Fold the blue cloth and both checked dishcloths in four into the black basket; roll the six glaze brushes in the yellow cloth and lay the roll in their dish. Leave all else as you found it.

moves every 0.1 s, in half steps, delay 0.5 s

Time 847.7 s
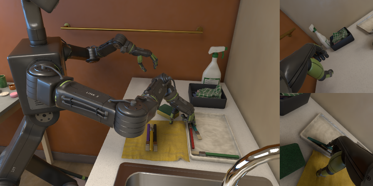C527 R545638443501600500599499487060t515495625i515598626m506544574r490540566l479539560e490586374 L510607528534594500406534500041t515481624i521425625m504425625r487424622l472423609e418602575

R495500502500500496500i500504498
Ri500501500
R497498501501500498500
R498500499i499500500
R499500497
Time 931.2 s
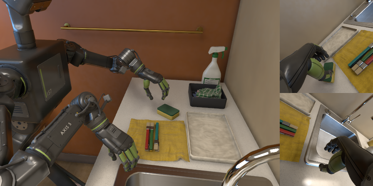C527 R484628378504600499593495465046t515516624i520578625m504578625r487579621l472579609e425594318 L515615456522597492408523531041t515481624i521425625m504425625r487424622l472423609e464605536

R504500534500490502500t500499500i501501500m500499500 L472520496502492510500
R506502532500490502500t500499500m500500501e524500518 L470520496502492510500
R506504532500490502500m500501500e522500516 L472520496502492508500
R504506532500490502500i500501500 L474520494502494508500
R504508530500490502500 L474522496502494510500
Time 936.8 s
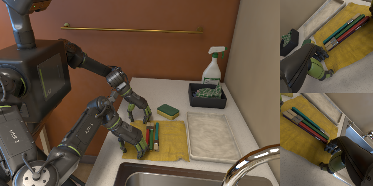C527 R490641401501600500600499492039t515520624i521574626m504575625r487573622l472574609e439603331 L495643452499600500401499513039t515479624i521426625m504425625r487427622l472425609e461618527

Rt499494502r500496500 Lt499507502i500499501r500503500l500503500
Rt499495502m500499501r500497500l501497500 Lt499505502r500503500l500503500
R496506500t499496501r500498500 Lt499504501i500499501m500500501
Rt500496501i500501500l500499500 L496508502t500503501l500501500
Rt500494501i500503500m500502500r500503500l500503500 Lt500506501i500497501m500498501r500497500l500497500
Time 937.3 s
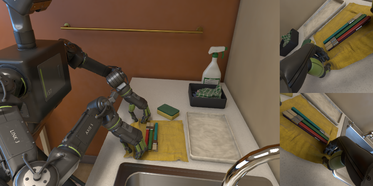C527 R490642401502600500600498492012t516538621i521563624m504567624r487566622l472567609e439604331 L495643452499600500401499513013t516463621i521436623m504433624r487434622l472432609e460618527

Rt500491502i500505501m500504501r500507500l500507500 Lt500508501i500495501m500497501r500493500l500493500
Rt499490502i500505501r500508500l500508500 L496506502t500508501m500497501r500493500l500493500
Rt499490502i500505501m500504501 Lt500507501i500494501m500496501
Rt499490501 Lt500506501
Rt500490501i500503500 Li500495501
R496506500t500491501m500502500 Lt500504501i500495501m500497501
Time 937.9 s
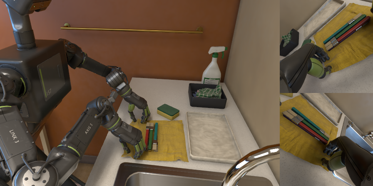C527 R490642401502600500600498492018t516533623i521565624m504567625r487564622l472566609e439604331 L494643452499600500401499513021t515470623i521435624m504433624r487435622l473433609e460618527

Rt500501500i500499500m500499500r500494500l500494500 Lt500497500i500500501m500500501r500506500l500506500
Rt501511498i500494499m500497499 L496508502t501487497i500506499m500503499
R494506500t502519496i500489498m500495499 L496506502t502479494i500510497m500505498
Rt502521494i499489497m500495498 Lt502481495i500510498m500506499r500502500l500502500
Rt501515495i499491498m500495499r500499500l500499500 L496504502t501488496i500507498r500502500l500502500
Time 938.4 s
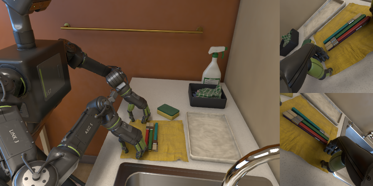C527 R490641401501600500600499492029t515526624i521570625m504570625r487570622l472572609e439604331 L494643452499600500401499513030t515476624i521431625m504430625r487429622l473427609e460618527

Rt500505499i500496499r500498500l500497500 L494504502t500495499i500504499m500503500r500503500l500503500
Rt499497502i500499501m500499501r500497500 L494506502t499501501i500502500r500504500l500504500
R496504500t499494503i500500501r500497500l500497500 Lt499505503i500500501m500500501
Rt499493503r500497500l500497500 Lt499507503i500499501r500502500l500502500
R496506500t500494502i500501501m500500501r500497500 Lt499507502r500502500l500502500
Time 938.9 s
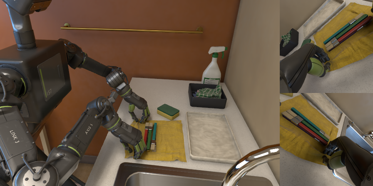C527 R490642401501600500600499492003t517544619i521560623m504564623r487564622l472566609e439604331 L494643452499600500401499513003t517456619i521440623m504436623r487436622l473434609e460618527

Rt500496501r500499500 L496508502t499505501i500498501m500499501r500501500l500501500
Rt500493502i500503501m500501501r500502500l500502500 Lt500506502i500497502m500498502r500498500l500498500
Rt499493502r500504500l500504500 Lt499507502i500496502r500495500l500495500
Rt499493502m500501501 L494508502t500502501m500498501r500500499l500501500
R496506500t499492502i501503501r500502500 L496508502t500495499i500499500m500500501r500503500
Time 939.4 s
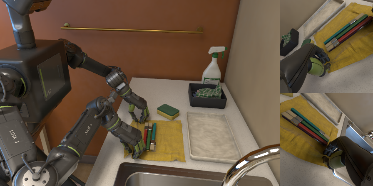C527 R490642401502600500600498492006t516540622i520560624m504562624r487560622l472562609e438604331 L494643452499600500401499513006t516461622i521441623m504438623r487440622l473438609e460618527

Rt500491502 Lm500501500
Rt500499500i501500500r500495500l501495500 L496506502t501490497i500503499m500502500
R494506500t501510497i500495498m500498499 Lt502485495i500507498m500503499
Rt502518494i499491497m500496498 Lt501488495
Rt502518493i499491497m500496498l500499500 L496506502t501493498i500505499m500502500r500501500l500501500
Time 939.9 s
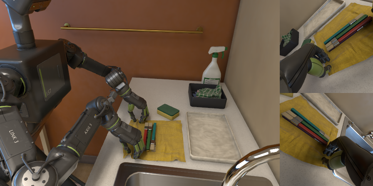C527 R489642401502600500600498492011t515536623i520562625m504563625r487563622l472565609e438604331 L494643452499600500401499513012t515465623i521440624m504437624r487439621l473437609e460618527

R496502500t501511496 Lt501490496i499507498m500503499
Rm500498500 L494506502r500501500l500501500
R496504500t501509496i500493498l500499500 Lt501489495i499508497m500503499r500502500l500502500
R496506500t501509496i500492498m500498500r500499500 Li500508498m500502500
Rt501510496m500498500 Lt501489495
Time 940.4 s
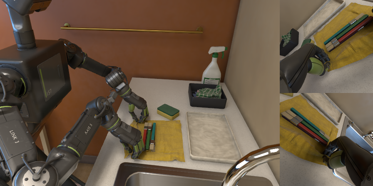C527 R489642401501600500600499492000t516544621i521558623m504560623r487558622l473560609e438604331 L494643452499600500401499513000t516456621i521442624m504440623r487441622l473439609e460618527

Rm500498500r500498500l500499500 L494508502t501488495
R496506500i499491498m500497500l500498500 Li500509497m500502500r500501500l500501500
Rt501511495i499491497r500498500
R494506500 Li499510497
Ri500490497m500497499l500499500 L494506502t502488495m500502499
Rt502512495r500499500
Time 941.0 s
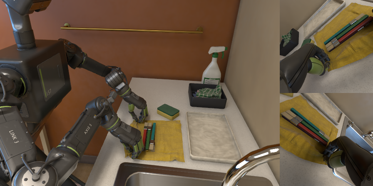C527 R489642401502600500600498492000t516546620i521558624m504557623r487557622l473559609e438604331 L494643452499600500401499513000t516455621i521442624m504443623r487444622l473442609e460618528

R494504500 Lt502487495m500502499r500501500l499501500
Rr500499500l500499500
Rt501512495i499489496m500497499r500499500 Li500511496m500503499l500501500
Rl500499500 L496508502t502487494r500501500
Ll500501500
Rt501512495m501496499r500499500l500499500
R496502500 L496504500
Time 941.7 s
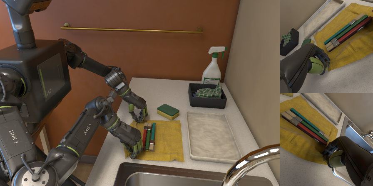C527 R489642401502600500600498492000t516547621i522558625m504556624r487555622l472557609e438604331 L493643452499600500401499513000t515454621i521442625m504444624r487445622l472443609e460618528

R498494500 L498496500
R498488500500500504500m500496498 L500488500502500500500
R500482500t501513494 L502482500
R502480500500500502500i499488496 L502482500
R504480500500500504500 L506482500500500502500
R508482500 L510482500500500504500
R512486500500500504500r500499500l500499500 L512484500500500504500
R514488500500500504500m500496498 L512488498500500504500
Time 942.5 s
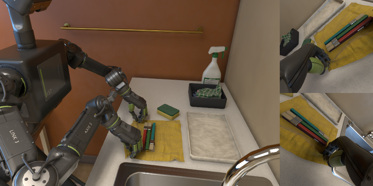C527 R489641401500600500600500492000t516547621i522558625m504556625r487553622l472555609e439603331 L494642452499600500401499513000t516454621i522442625m504445624r487446622l472445609e461618527

R514490500500500504500 L512492498500500504500
R514494498500500504500 L514494498502500504500
R514496498502500504500 L516494498502500504500
R516496498502500506500 L516496498500500504500
R516496498500500506500 L516498498500500506500
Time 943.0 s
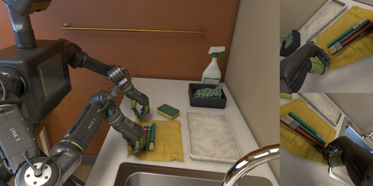C527 R491636401497600500600503492000t516547621i522558625m504556624r487553622l472555609e441601331 L496638452497600501401496513000t516454621i522442625m504445624r487446622l472445609e463616526

R516498498500500504500 L516498498500500506500
R516500498500500504500 L516500498500500504500
R514504498500500506500 L514502498502500504500
R514506498500500506500 L514506498502500506500
R512506498500500504500 L510506500
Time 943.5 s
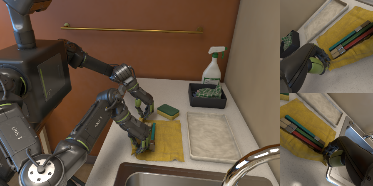C527 R495635400492600501599508492000t516547621i522558625m504555624r487552622l472554609e443600333 L500636451492600501401492513000t516454621i522442625m504445624r487446622l472445609e465614523

L504502500
hold
hold
hold
hold
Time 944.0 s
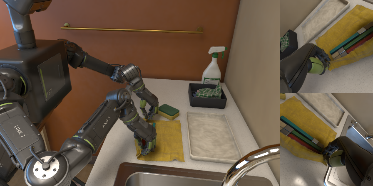C527 R500636400486599501599514492000t516547621i522558625m504555624r487552622l472554609e445599335 L505638451486599503402486513000t516454621i522442625m504445624r487446622l472445609e467613521

R498494498 L500494502500500502500
R500492498500500502500 L500490502
R500490498 L502488502
R500490498 L502490502
R502490498502500500500 L502490502498500502500
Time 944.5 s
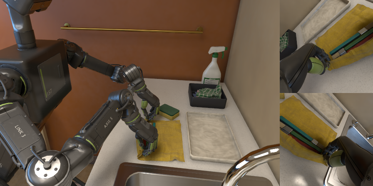C527 R501636400486599501599514492000t516547621i522558625m504555624r487552622l472554609e445599335 L506638451486599502402486513000t516454621i522442625m504445624r487446622l472445609e467613521

R502492500 L502490500
R502492500500500502500 L502492500500500502500
R504492500 L504492500
R504492500500500502500 L504492500500500502500
R504494500 L504494500500500502500
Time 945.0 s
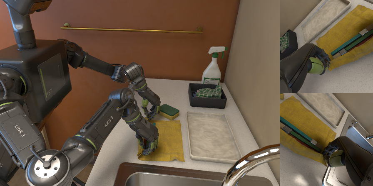C527 R501635399485599501599515492000t516547621i522558625m504555624r487552622l472554609e446598335 L506636451485599503402485513000t516454621i522442625m504445624r487446622l472445609e468613521

R504494498500500502500 L504494500500500502500
R506494498 L506494500500500502500
R508494500500500502500 L508494500500500502500
R506494500500500502500 L506494500500500502500
R502496500500500502500 L504496500
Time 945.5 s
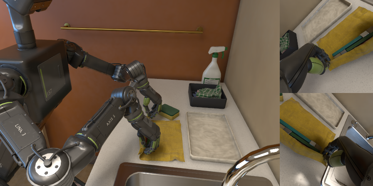C527 R502633399483599502598517492000t516547621i522558625m504555624r487552622l472554609e446598335 L508634451483599502402483513000t516454621i522442625m504445624r487446622l472445609e469611520

R500498500 L500498500
hold
hold
hold
hold
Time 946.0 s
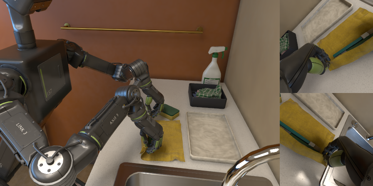C527 R504632399481598502598519492000t516547621i522558625m504555624r487552622l472554609e448597336 L510633451481598502403481513000t516454621i522442625m504445624r487446622l472445609e470610519

hold
L496500502
hold
hold
hold
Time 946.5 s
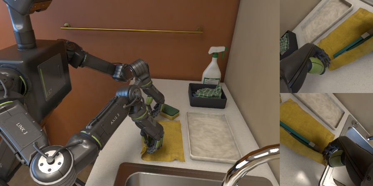C527 R505632399481598502598519492000t516547621i522558625m504555624r487552622l472554609e448597337 L510633450481598502403481513000t516454621i522442625m504445624r487446622l472445609e470610519

R502498500 L504498500
R506498500 L508498498502500500500
R506498500 L508498498
R506498500 L506498498
R506498500 L506498498
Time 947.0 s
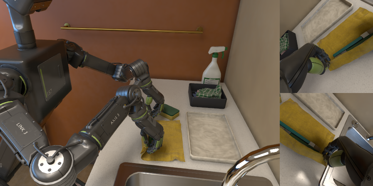C527 R505632399481598502598519492000t516547621i522558625m504555624r487552622l472554609e448597337 L510634451481598502403481513000t516454621i522442625m504445624r487446622l472445609e470611519

R506498500 L506498498
R506500498500500498500 L506498500500500498500
R506500498 L506500500
R504502498 L506500500
R504502500500500498500e502494500 L504502500500500498500
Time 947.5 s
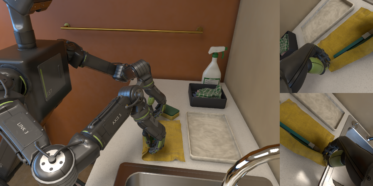C527 R507632399481598502598519492000t516548621i522558625m504555624r487552622l472554609e448597337 L512634450480598503403480513000t516454621i522442625m504445624r487446622l472445609e470610518

R504504500 L504504500
R504504500 L504506500
R502506500500500498500 L504506500500500498500
R502506500 L502506500
hold
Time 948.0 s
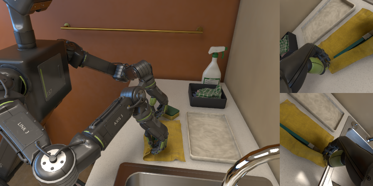C527 R509633398481598502598519493000t516547621i522558625m504555624r487552622l472554609e449597338 L514634450481598503403481513000t516454621i522442625m504445624r487446622l472445609e471610517

R500500500
hold
hold
R496498500498500498500 L498498500498500498500
R496498500498500494500t501506497i499492497m500499499r500503500l500503500 L498498500498498494500t501494497i499507498m501500500r500497500l500497500
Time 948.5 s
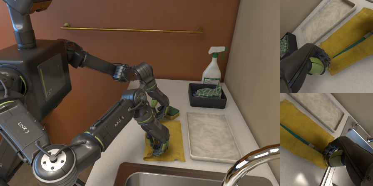C527 R510635398483598502598517492000t516547621i522558625m504555624r487552622l472554609e449597338 L516636450483598503402482513000t516454621i522442625m504445624r487446622l472445609e470610517

R498498500498500494500t499488502i499504499m500509501r500508500l499509501 L498498502498498492500t500510501i499496500m500491501r500489500l498489501
R498496500498500494500t499478503i499511500m500514501r500513500l500517500 L498498500498500494500t499521503i499489501m500486502r500484500l499486500
R498496502500500492500t499476503i499512500m500514501r500515500 L498496500498500494500t499522503i500488501r500488500l500489500
R498496502500500492500t500489502i500505501m500504501r500507500l501506499 L498494500498500494500t499511502i500495501m500496501r500496500l501495499
R496494500500500494500t500489500i500508500m500507500r500511500l501509500 L496494500500500494500t500510501i500492500m500492500r500492500l501491500
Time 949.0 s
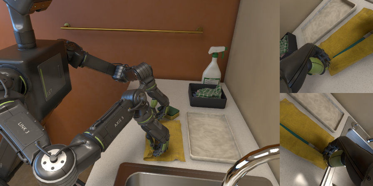C527 R510635398484599501598516492000t516547621i522558625m504555624r487552622l472554609e449597338 L516636450484599502402484513000t516454621i522442625m504445624r487446622l472444609e470611517

R496492500500500494500t500493500 L496492502500500492500t500507500m500493500
R496490500500500494500l500506500 L496490502500500492500
R496488502498500494500 L494490500498500494500
R494488502498500494500 L494488500498500494500
R492486502500500492500 L494486502500500494500
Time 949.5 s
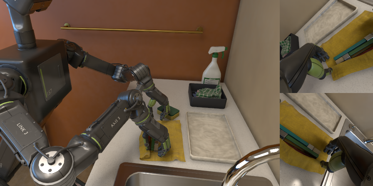C527 R510635398490600500599510492028t515525624i521568625m504569626r487568622l472570609e447597336 L516636450490599501401490512029t515475624i521431626m504432626r487431622l472430609e469611519

R492486500500500492500 L492486502500500494500
R492486500500500494500t500494500i500506500m500506500r500506500l500506500 L492486502500500494500t500506500i500495500m500495500r500495500l500494500e502492508
R492488500500500494500t500492500i500508500m500508500r500508500l501506500 L492488502498500494500t500508500i500493500m500492500r500493500l500492500
R492488502500500494500l500505500 L492488502498500494500
R492488502498500494500t500497500l500503500 L490488502500500494500i500497500
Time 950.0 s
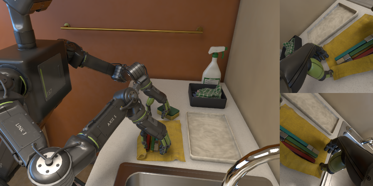C527 R510632398496600500600504492041t515518624i521575625m504575625r487576622l472578609e447597335 L515634450496600500401496513042t515482624i521425625m504425626r487424622l472422610e468612520

R490488502498500494500 L490488502500500494500
R488490502500500494500 L490488500498500492500r500499500
R488490502500500494500 L488490500
L490494502500500496500
hold
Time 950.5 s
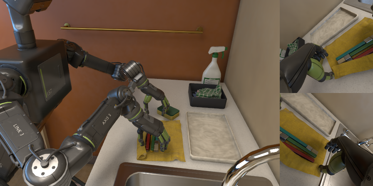C527 R508630398502600500600498492055t515511624i521582625m504582625r487583622l473584609e445597334 L514631450501600499401502513055t514488624i521418626m504418626r487418622l472415610e468611522

R498498500
L500498500
R496498502500500498500t500497500i500504500m500504500r500504500l501502500 L498498498t500503500i500496500m500497500r500496500l500498500
R490498508502498494500 L490498494496504496500
R484500514504496492500l500502500 L482498490494508492500l500497500
